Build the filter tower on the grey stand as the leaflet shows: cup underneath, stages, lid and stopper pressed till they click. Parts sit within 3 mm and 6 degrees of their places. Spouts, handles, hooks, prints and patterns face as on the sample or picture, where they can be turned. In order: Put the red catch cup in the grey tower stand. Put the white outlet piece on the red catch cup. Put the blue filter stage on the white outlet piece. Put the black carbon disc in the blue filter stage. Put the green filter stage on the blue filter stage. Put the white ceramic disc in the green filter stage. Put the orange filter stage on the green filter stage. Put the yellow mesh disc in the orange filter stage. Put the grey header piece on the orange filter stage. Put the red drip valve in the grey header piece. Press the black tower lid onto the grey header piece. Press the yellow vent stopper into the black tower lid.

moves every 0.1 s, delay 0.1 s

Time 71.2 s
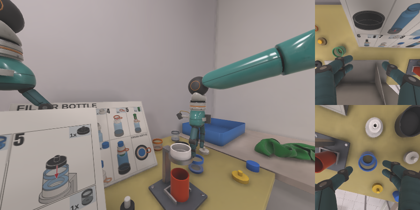C504 R535545349500600500555500584069t500457646i512543647m488542647e586469298 L415516299502600499580499561067t500543645i512458647m488458647e368454237

L456502471500485500500
L457502469500485500500
L458502467499485500500
L460501466499485500500
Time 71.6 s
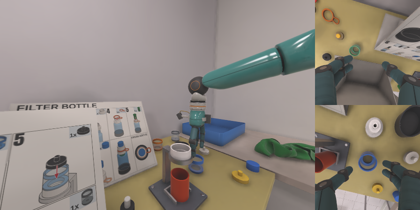C504 R535545349500600500555500584069t500457646i512543647m488542647e586469298 L395516285502600500563499577067t500543645i512458647m488458647e363451215

L461502464500485500500
L462503462500485500500
L463505461500485500500
L466507460500485500500e509494457
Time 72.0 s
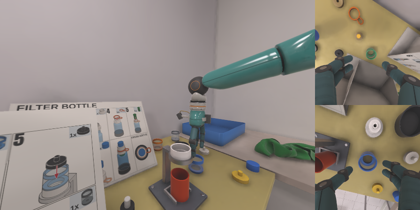C504 R535545349500600500555500584069t500457646i512543647m488542647e586469298 L378517269503600500544499590067t500543645i512458647m488458647e365446194

L470512458499485500500
L474517458500485500500
L481525458500485500500
L489530460500485500500
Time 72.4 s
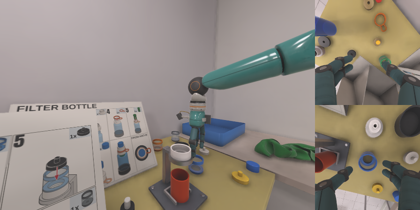C504 R535546349500600500555500584069t500457646i512543647m488542647e586469298 L366524250503600501521498598067t500543645i512458647m488458647e370444177

L498535463499485500500
L505539467499485500500e508497488
L512540472500486500500
L516537478500487500500
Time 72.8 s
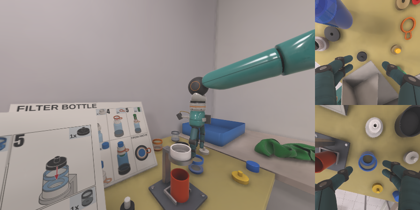C504 R535546349500600500555500584069t500457646i512543647m488542647e586469298 L366540234503600501498499600067t500543645i512458647m488458647e374441171

L514527485500490500500
L510518492500494500500
L505509497
L501502499
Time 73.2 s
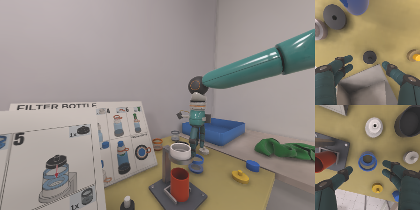C504 R535545349500600500555500584069t500457646i512543647m488542647e586469298 L371550229503600502485499599067t500543645i512458647m488458647e373441174

hold
hold
hold
hold
R500506500
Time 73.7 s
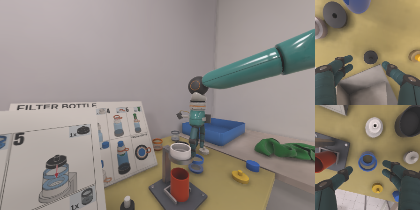C504 R535545349500600500555500584069t500457646i512543647m488542647e586469298 L371551229503600502486499599067t500543645i512458647m488458647e373441173

R501512500
R501518500
R500521501
R500518501
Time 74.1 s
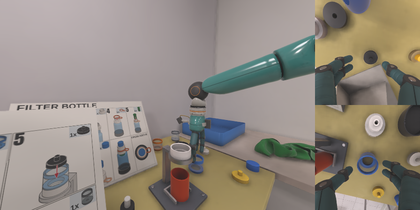C504 R535552349500600500555500584069t500457646i512543647m488542647e585473299 L371550229503600502486499599067t500543645i512458647m488458647e373441173

R500513500
R500507499
hold
hold
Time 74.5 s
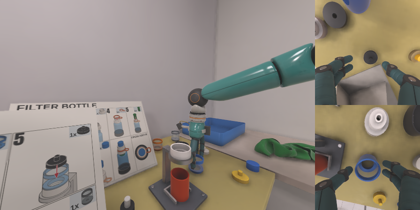C504 R535556349500600500555500584069t500457646i512543647m488542647e585475299 L371550229503600502486499599067t500543645i512458647m488458647e373441173

hold
Rt500505500i500495500m500495500 Lt500491500i500508500m500508500
R500500501500499500500 Lt500488500i500512500m500512500
Rt500505500i500495500 Lt500488500i500512500m500512500
Rt500505500i500495500m500495500 Lt500488500i500512500m500512500
Rt500505500i500495500m500495500 Lt500488500i500512500m500512500
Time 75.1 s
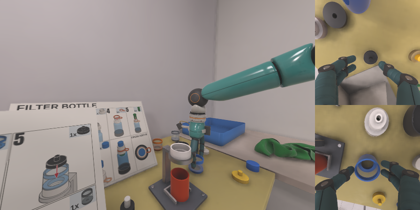C504 R535556349500600500554500584060t500461646i512538647m488538647e585475299 L371550229503600502486499599046t500532645i512469647m488468647e373441173

Rt500505500i500495500m500495500 Lt500488500i500512500m500512500
Rt500505500i500495500m500495500 Lt500498500i500502500m500502500
R500499500t500502500i500495500m500495500 Lt500491497i500508498m500508498
R500492499500499500500i500499500m500499500 Lt500498500i500502500m500503500
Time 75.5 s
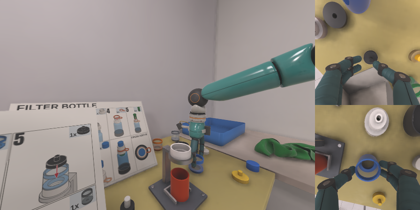C504 R535556349500600500554500584051t500466646i512534647m488533647e585475299 L371550229503600502486499599026t500521645i512478647m488478647e373441173

R500484499500497500500t500510498i500493499m500493499 Lt500490497i500508498m500508498
R498473496500493500500t500520495i500487497m500487497 Lt500500502i500501501m500501501
R497464492500488500500t500526492i500481495m500481495e506478497 Lt500497499i500504499m500504499
R496458488500486500500i500481495e508474495 Lt500490496i500509497m500510497
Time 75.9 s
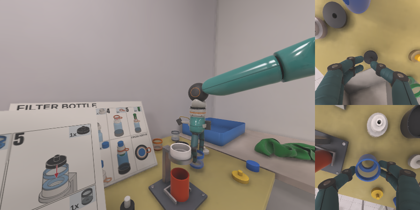C504 R534547348500600500547500588048t500468645i512533647m488532647e587469298 L371550229503600502486499599014t500515644i512484646m488484646e373441173

R495456485500485500500t500525492i500479495m500480495e508476494 Lt500498500i500502500m500502500
R494456482499484500500e507478494 Lt500493497i500506498m500505498
R493457481499484500500e506479494 Lt500508503i500495502m500495502
R491460476499485500500e506480494
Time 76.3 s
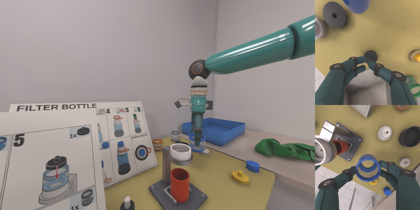C504 R532528341500600500525500597047t500468645i512533647m488532647e590459295 L371551229503600502486499599003t500510642i512489645m488489645e373441174

R489465472500485500500 Lm500495502
R488479468500485500500
R488492467500487500500 Lt500501501
R491501474499491500500
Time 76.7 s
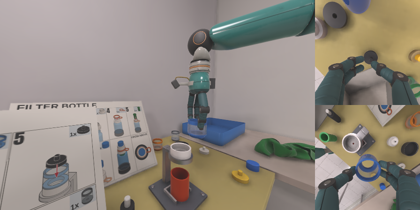C504 R527515328500600501502499600047t500468645i512533647m488532647e593453293 L371550229503600502486499599015t500517645i512484646m488485646e373441173

R494504484499495500500
R497504493499497500500
hold
hold
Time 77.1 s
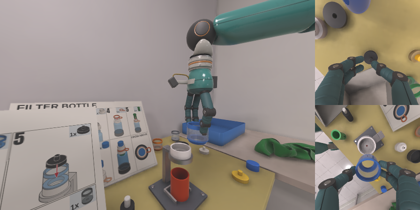C504 R525516322500600500494500600047t500468645i512533647m488532647e593453293 L371550229503600502486499599016t500517646i512484646m488484646e373441173

hold
R492501499
R483502499
R476503499
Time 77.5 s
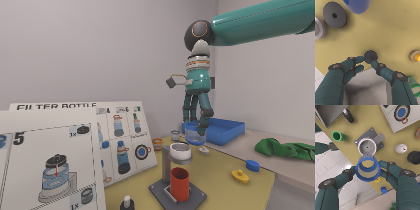C504 R521517321500600500494500600047t500468645i512533647m488532647e590454294 L371550229503600502486499599016t500517646i512484646m488484646e373441173

R474505498
R482507498
R492510500e492501503
R498513500
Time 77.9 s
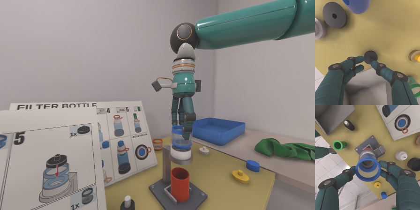C504 R513520321500600500494500600047t500468645i512533647m488532647e583455297 L371550229503600502486499599016t500517646i512484646m488484646e373441173

R500513500
R500514500
R501517500
R501517500
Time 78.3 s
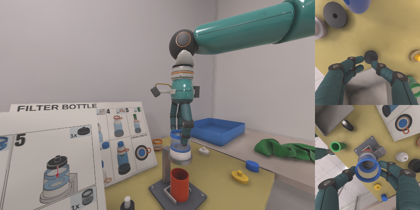C503 R513523322499600501495499600047t500468645i512532646m488532646e583456298 L371551229503600502486498599016t500517646i512484646m488484646e373441174

R501515499
R502506499
R502500499
R501500500
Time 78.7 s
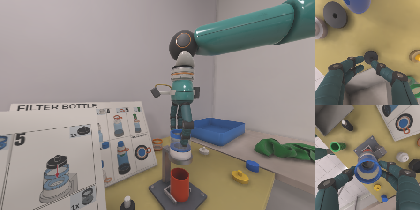C504 R513523321499600500494500600047t500468645i512532646m488532646e584456298 L371551229503600502486499599016t500517646i512484646m488484646e373441174

hold
hold
R501501499
hold
R501499500
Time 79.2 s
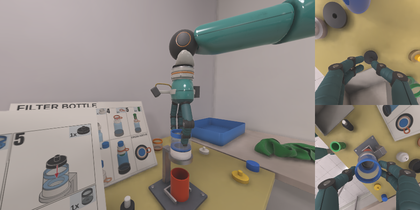C504 R513523321500600500494500600047t500468645i512532646m488532646e583456298 L371550229503600502486499599016t500517646i512484646m488484646e373441173

R501498500
R500498500
hold
hold
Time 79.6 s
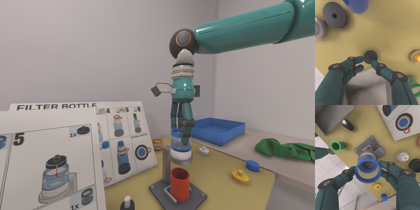C504 R513522321500600500494500600047t500468645i512532646m488532646e583456298 L371550229503600502486499599016t500517646i512484646m488484646e373441173

hold
R500499499
hold
R500499500
hold
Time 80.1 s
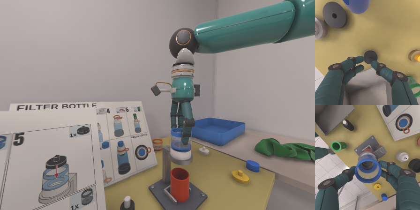C504 R513522321500600500494500600047t500468645i512532646m488532646e584456297 L371551229503600502486499599016t500517646i512484646m488484646e373441173

hold
R500503500t500519495i500485497m500485497
R500504500t500506499i500495499m500495499
R500500500t500499500i500501500m500501500
R500496499t500498500i500502500m500502500
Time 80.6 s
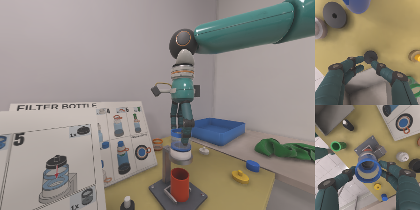C504 R513522321500600500494500600048t500467645i512533647m488533646e583456298 L371551229503600502486499599016t500517646i512484646m488484646e373441173

R500496499t500497500i500503500m500503500
R500498500
hold
hold
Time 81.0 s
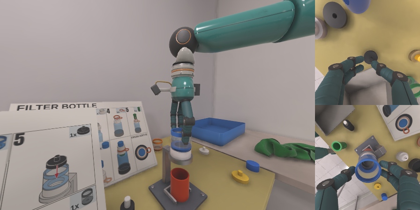C504 R513521321500600500494500600054t500464645i512536647m488535646e583456298 L371551229503600502486499599016t500517646i512484646m488484646e373441173

Rt500504500i500496500m500496500
Ri500495500m500495500
Rt500505500
Rt500501500i500499500m500499500
Rt500509498i500493499m500493499
Rt500519495i500486497m500486497
Rt500525492i500481495m500481495
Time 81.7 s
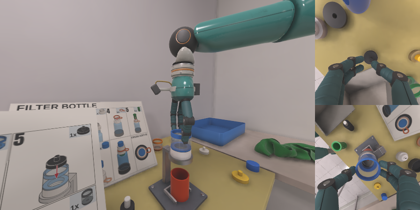C504 R513521321500600500494500600048t500468645i512533647m488533647e583456298 L371551229503600502486499599016t500517646i512484646m488484646e373441173

hold
Ri500480495m500480495
Rt500524493
hold
Rt500528490i500477494m500477494
R500496500t500534487i500472492m500472492
R500491500t500535485i500471491m500471491
R501490500
R501493500
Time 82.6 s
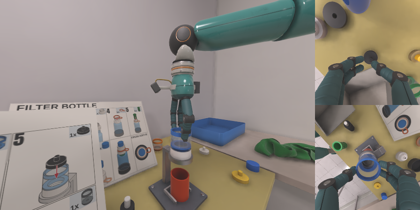C504 R513519321500600500494500600046t500469645i512532646m488532646e584454297 L371551229503600502486499599016t500517646i512484646m488484646e373441173

R500499500
R499505500
R499509500
R500511500
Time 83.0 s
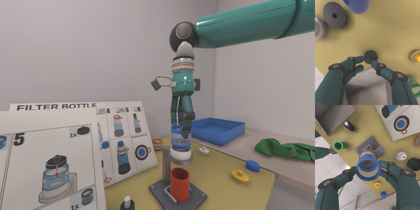C504 R513519321500600500494500600046t500469644i512532646m488532646e583455297 L371551229503600502486499599016t500517646i512484646m488484646e373441173

R501512500
R500513500
R500516500
R501519500
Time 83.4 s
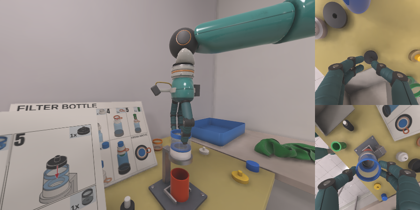C503 R513522321499600501494499600046t500469644i512532646m488532646e584457298 L371551229503600502486498599016t500517646i512484646m488484646e373441174

R501519500
R501516500
R501508500e499500501
R501501500
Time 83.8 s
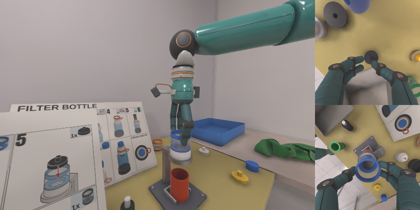C503 R513522321499600501494499600046t500469644i512532645m488531645e583456298 L371551229503600502486499599016t500517646i512484646m488484646e373441174

R501500500
hold
hold
hold
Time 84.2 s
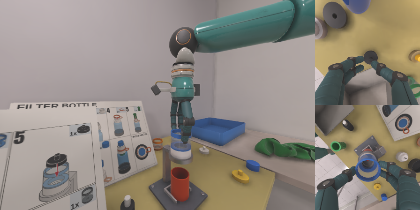C504 R513521321500600500494500600046t500468644i512532646m488531646e584455298 L371550229503600502486499599016t500517646i512484646m488484646e374440173

R500499500
R500498500
R500498500
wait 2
L502504504
R501498500 L504509508
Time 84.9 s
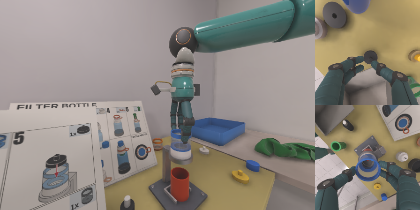C504 R513521321500600500494500600046t500468644i512532646m488532646e583455298 L371550229503600502486498599016t500517646i512484646m488484646e373441174

L504515508
L503518507
L501517504
L501513501
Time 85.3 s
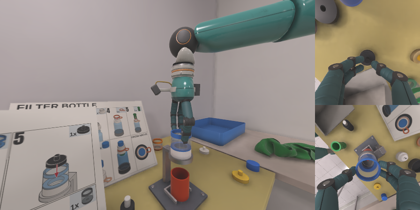C504 R513521321500600500494500600046t500468644i512532646m488532646e584455297 L373557233503600502486499599016t500517646i512484646m488484646e369444181

L500507499
hold
hold
hold
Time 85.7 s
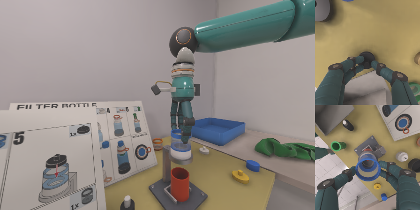C504 R513521321500600500494500600046t500468644i512532646m488532646e584455297 L373560232503600502486499599016t500517646i512484646m488484646e368444183

R500500500t500519495i500485497m500485497 L501500500500499500500t500495500i500504500m500505500
R500501500t500501500i500499500m500499500
Rt500499500i500501500m500501500 L500500500t500495500i500504500
Rt500498500i500503500m500503500 Lt500495500i500504500m500505500
R501500499t500497500i500504500m500504500 Lt500495500i500504500m500505500
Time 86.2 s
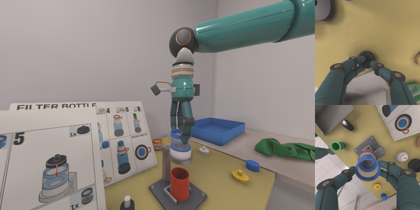C504 R513521321500600500494500600050t500466644i512533646m488533646e583455298 L373560232503600502485498599007t500512646i512488646m488489647e368444183

R501498499t500492500i500508500m500508500 Lt500495500i500504500m500505500
R500491500i500509500m500508500 Lt500500499i500499500m500506500
R500484501t500494500i500506500m500506500 L500499500t500496498i500502499m500502499
R506478503t500497501i500502500 L498492501500501500500i500503498
